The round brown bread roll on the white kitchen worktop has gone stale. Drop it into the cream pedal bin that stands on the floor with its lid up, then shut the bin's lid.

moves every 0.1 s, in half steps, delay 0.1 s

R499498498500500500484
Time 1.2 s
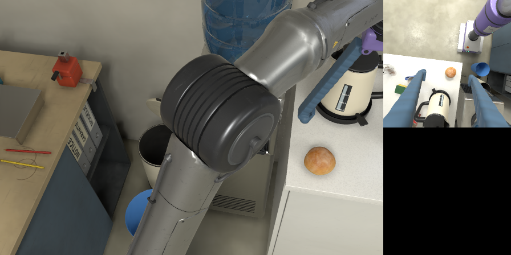C555 R581719402500600500403500523190e500608331

R496506502500502500500
R493518505500504500460
R488536507500508500467
R483552511500514500472
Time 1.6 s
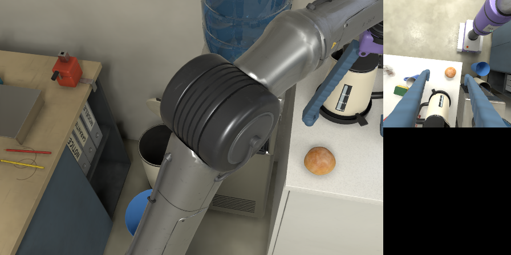C555 R581722403500600500403500525145e500609332

R478570515500520500500
R477586518500526500500
R478588515500526500500
R480582510502522499500
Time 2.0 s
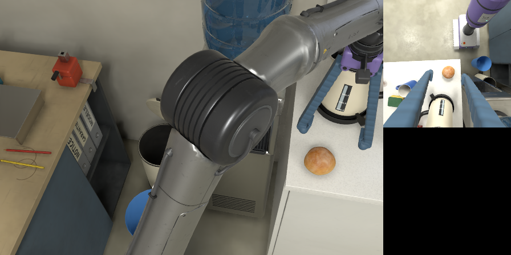C555 R576739407500600499409500541130e499610335

R489564505502512499500
R494542502502504499500
R498522501
R499506498
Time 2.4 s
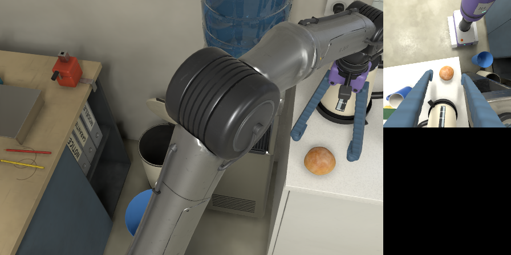C555 R574753408500600499413500548130e501611338

hold
hold
hold
hold
hold
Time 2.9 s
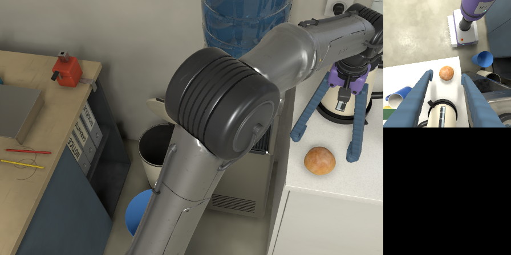C555 R574753408500600500412500548130e501611337

R499494498
hold
hold
hold
R499514498
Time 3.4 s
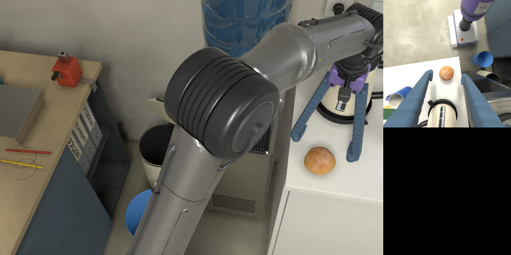C555 R574752408500600500412500548130e501611337

R498532496
R501550497
R501560497
R501564497
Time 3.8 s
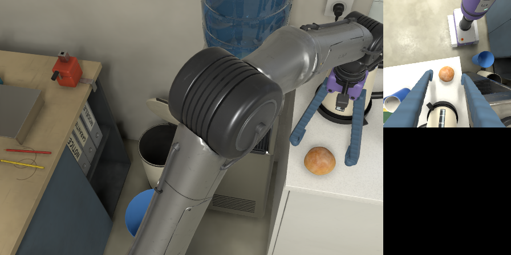C555 R574759408500600500412500548130e502613339

R501560497502500499488
R499546498
R499532498
R499514498
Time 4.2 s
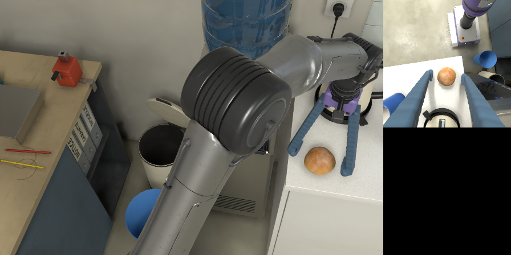C555 R574773407500600500412500548130e506616342

hold
hold
R499496498500500500460
R499498498500500500460
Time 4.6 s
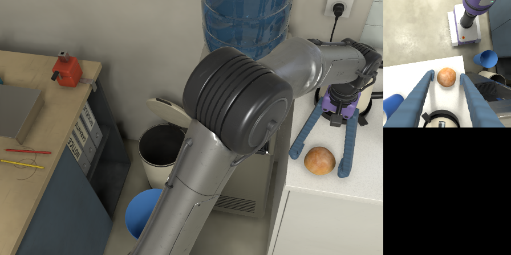C555 R574775407500600500412500548118e506616342

R500496500500500500460
R500496500500500500490
R499498498500500500490
R499498498500500500490
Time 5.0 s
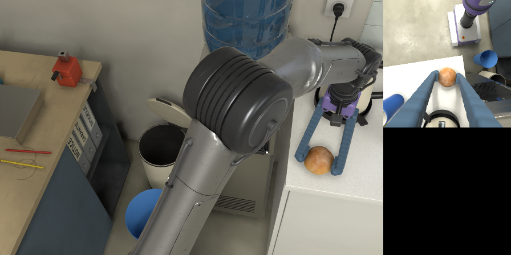C555 R574775407500600500412500548078e506616342

hold
hold
R499496498500500500490
R499496498500500500490
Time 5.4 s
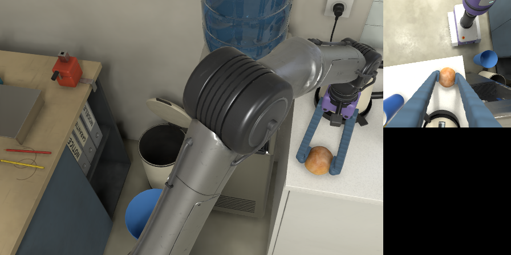C555 R574775407500600500412500548069e506616342

R500496500500500500495
R500498500
hold
hold
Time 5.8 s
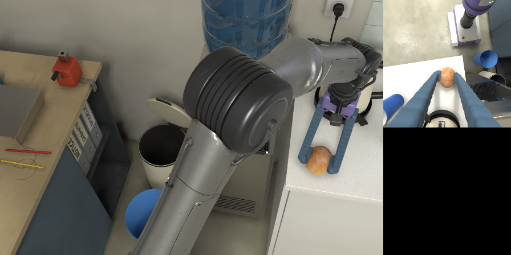C555 R574775407500600500412500548057e506616342

hold
R496482495
R493464492
R487448490
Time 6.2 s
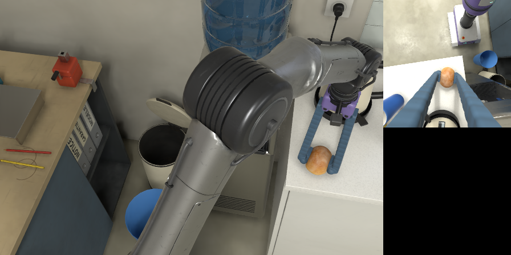C555 R574774407500600500412500548057e506616342

R485442491
R486450493
R491464493
R496482495
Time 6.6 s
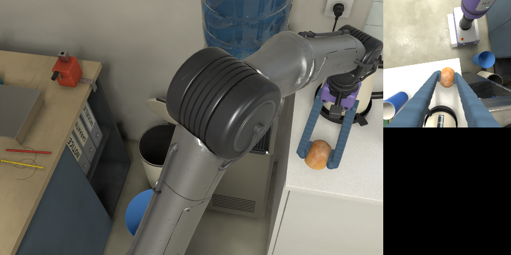C555 R571763405500600500412500548057e501611337

hold
hold
hold
R483494505
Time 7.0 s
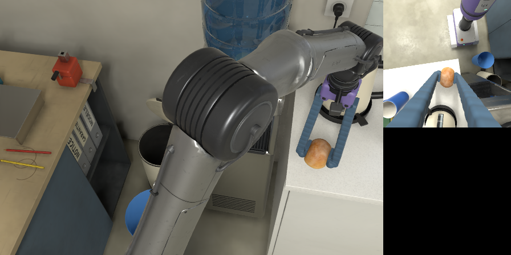C555 R571761405500600500412500548057e500611337

R464492513
R442488522
R425490528
R409494531
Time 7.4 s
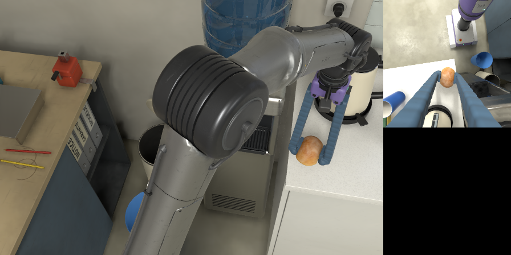C555 R563760408500600500412500548057e496609337

R401496534
R400504535
R400510535
R401516534
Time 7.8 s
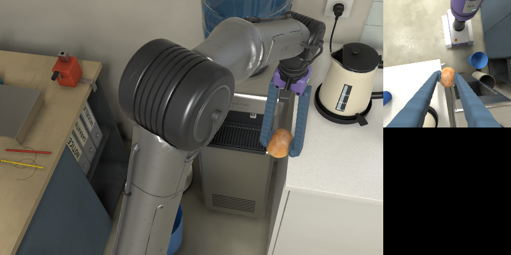C555 R542760415501600500412501548057e485606338

R401522534
R403528531
R405534532
R407540532
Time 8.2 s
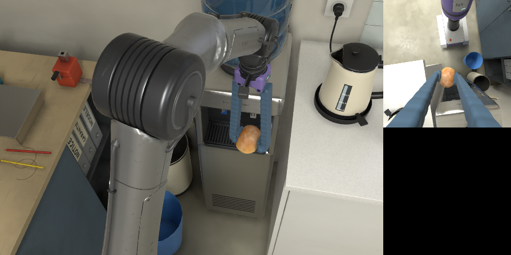C555 R521766423502600499412502548057e476605342

R410544533
R411548532
R413550531
R416556532
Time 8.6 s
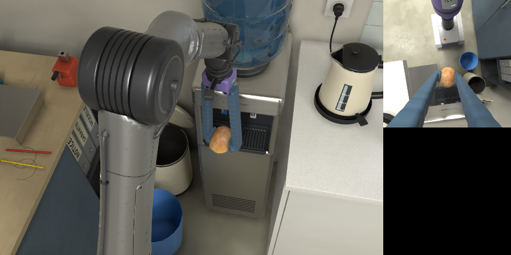C555 R501776430501600499412502548057e470607349

R419560533
R421562534
R423562534
R426566537
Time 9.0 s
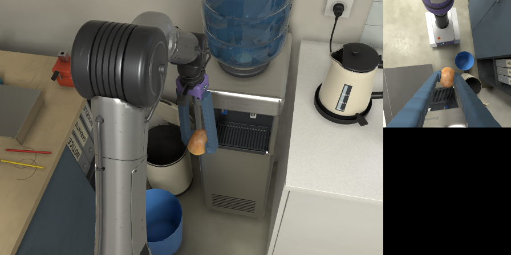C555 R485788437501600499412502548057e464612360

R429568538
R432570539
R434570540
R438572543
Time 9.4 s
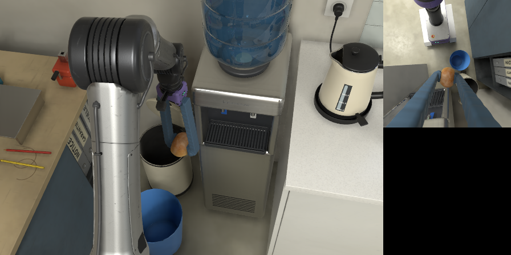C555 R467805446501600499412501548057e457621374

R440574544
R444574549
R447574550
R448574553
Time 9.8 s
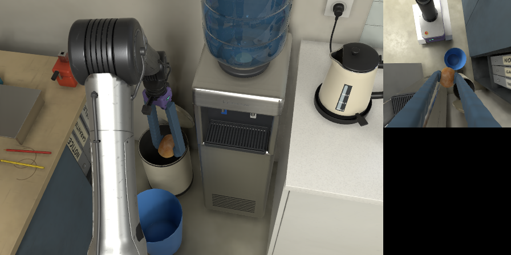C555 R454822456501600498413501548057e450634389

R452572556
R456572561
R461572563
R465572568
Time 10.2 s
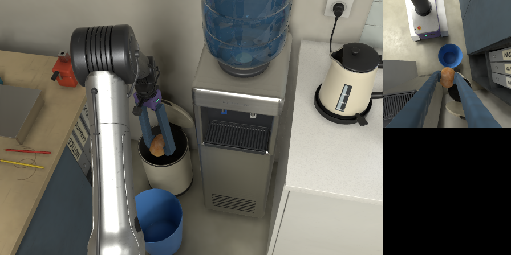C555 R444837467500600498412501548057e444650402

R469570571
R474570573
R477570576
R482572577506500500500
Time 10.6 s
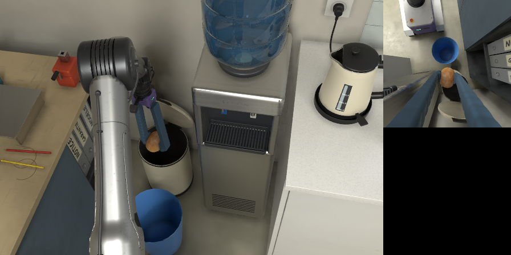C555 R436853482500600498412501548057e440670414

R485572575
R491576573509500501500
R496580569
R498584564509500501500
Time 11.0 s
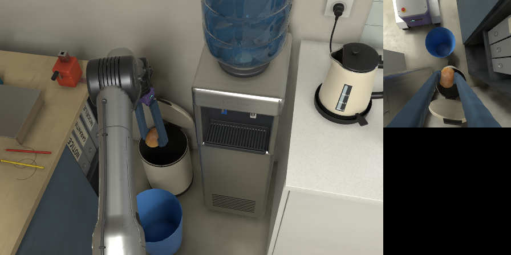C555 R432870499501600498412502548057e437693423

R499588556509500501500
R502592547509498501500
R504594537509498501500
R505588528
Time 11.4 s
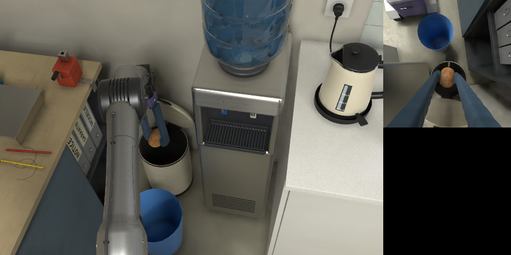C555 R431892512500600500412500548057e437719428

R504578520509500501500
R503574512
R503568507507500501500
R502552506
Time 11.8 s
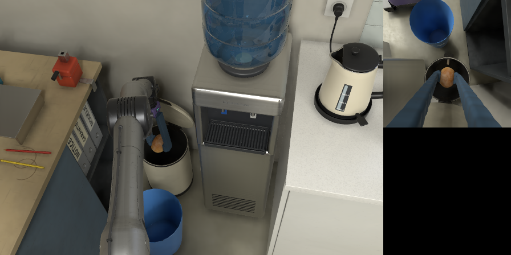C555 R431911517500600503412499548057e437740428

R502532504
R501514502
hold
R500494500504500498500
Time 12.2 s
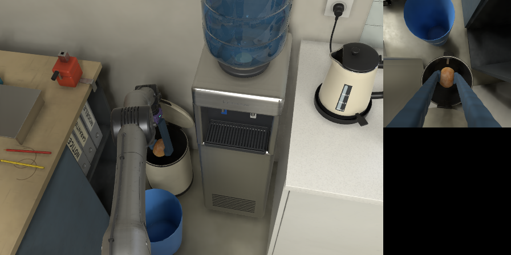C555 R432919517499600504412498548057e438748427

hold
hold
hold
hold
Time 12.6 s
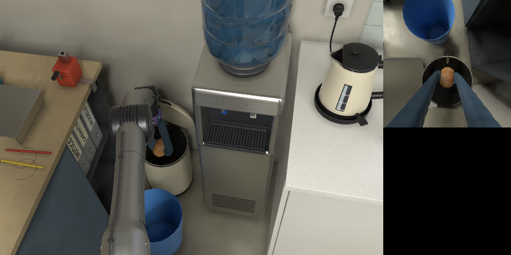C555 R432920518500600506412497548057e437746428

R500496500498500501540
R500498500498500501540
R502498499500500500540
R500494500502500499519
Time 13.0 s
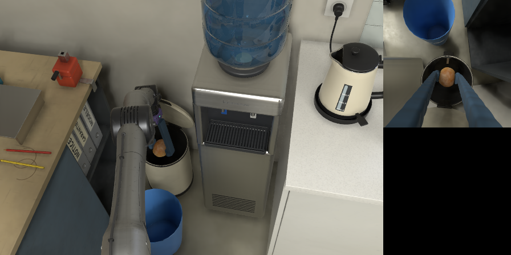C555 R432920518500600505412498548071e438748428

R500494500
hold
R499488498
R500472500
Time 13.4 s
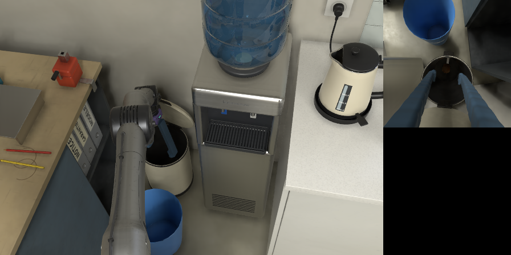C555 R432920518500600505412498548102e437747428

R502448504
R503426503498500501500
R502408504
R502398504
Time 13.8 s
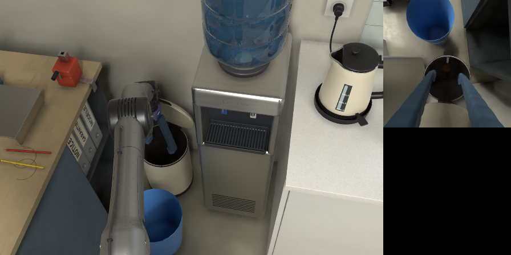C555 R432910518500600506412497547102e438736428

R502392504496500500500
R504390505
R502392506
R502392506496502500500
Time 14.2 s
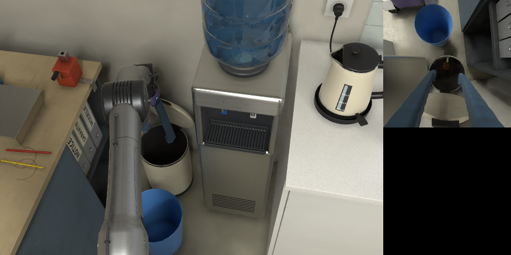C555 R433888519500600505412497547102e438717427

R502392504
R502392504496500500500
R506392509
R510396520496500500500
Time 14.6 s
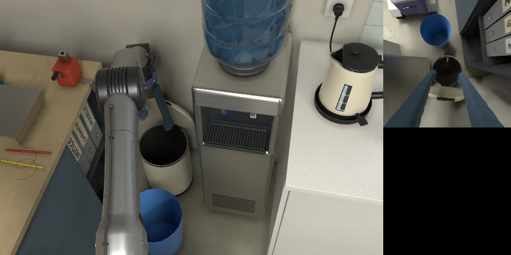C555 R433868521500600504412498548102e439702425

R516416534
R522446549
R523474551
R518492540
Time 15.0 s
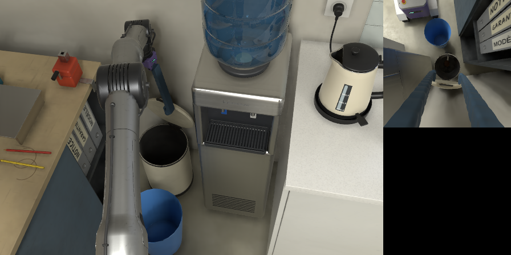C555 R436847526500600502412499548102e441702425

R512498523
hold
R501500502
hold
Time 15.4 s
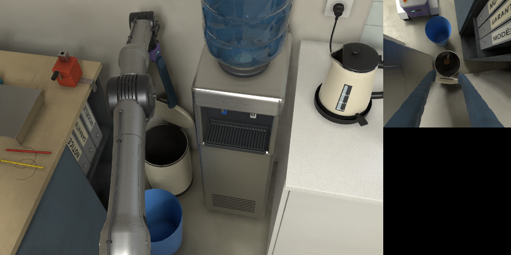C555 R439846534500600501412499548102e443714427

hold
hold
hold
R501494502
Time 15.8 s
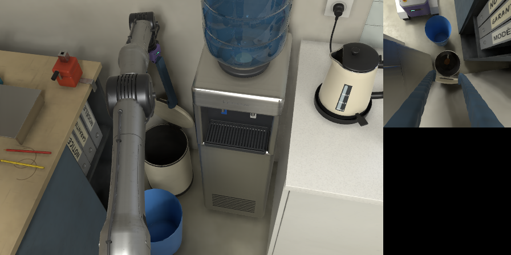C555 R439846534500600502412499548102e443713427

hold
hold
hold
R499510498
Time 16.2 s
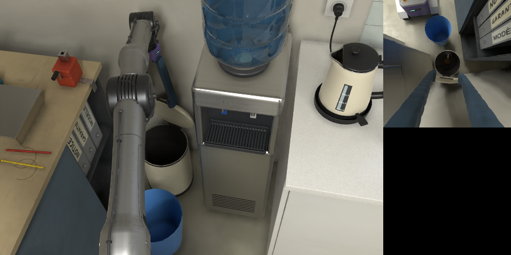C555 R439846534500600502412499548102e443714427

R500522500
R501534502502500499500
R501534502
R501526502503498501500
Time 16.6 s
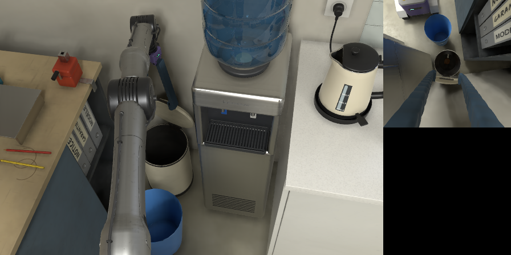C555 R439850534500600502412499548102e443717428

R501520502
R500510500502500499500
hold
hold
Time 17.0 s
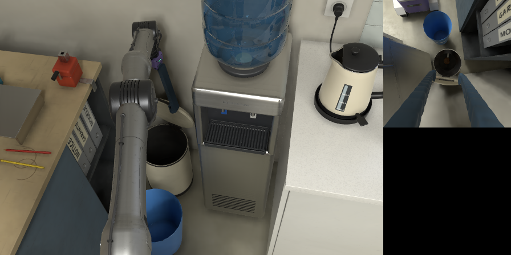C555 R440856535500600503412499547102e443720428

R501496497500500500460
R501496497500500500460
R500496500500500500460
R500496500500500500479
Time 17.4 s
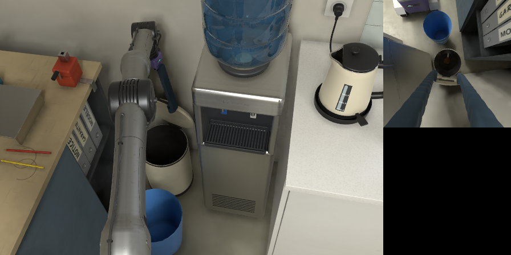C555 R440856535500600503412499547079e443719428

hold
hold
hold
hold
R491500484
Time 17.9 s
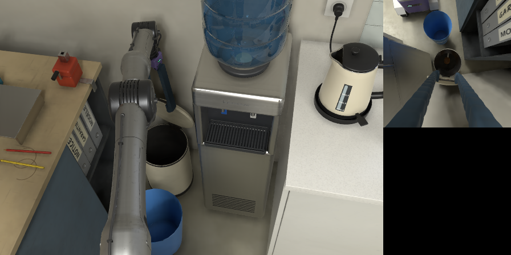C555 R440856535500600503412499547070e443720428

R483506468
R471514451
R464522437
R460532428
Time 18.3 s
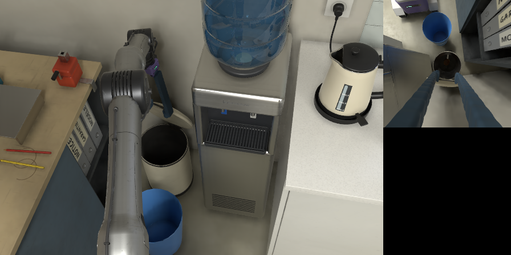C555 R437858529501600504412498548070e441708426

R457540427
R459546430496498502500
R461552436
R462558440
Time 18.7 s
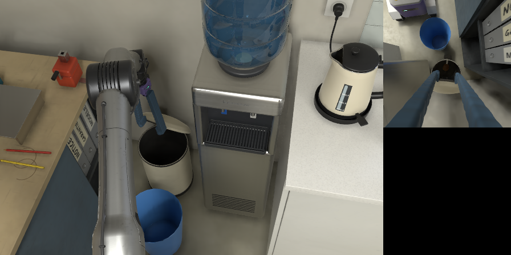C555 R429867514501600505412498548070e435696423

R467564445
R469568450496498502500
R473574455
R475578460
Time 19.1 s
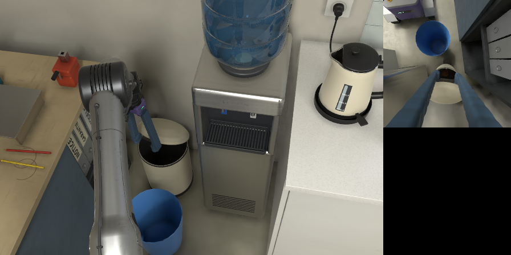C555 R421884500500600505412498548070e430697423

R478580468
R483582474
R487582479496498500500
R491570489
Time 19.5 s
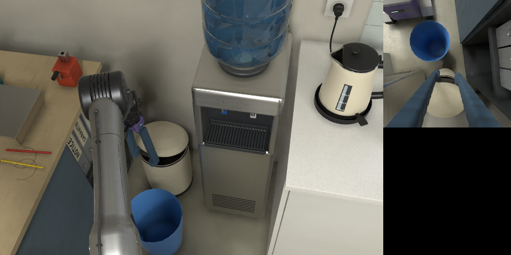C555 R417902492500600504412498548069e427708425

R493556494
R497536499
R499520503
R499512503
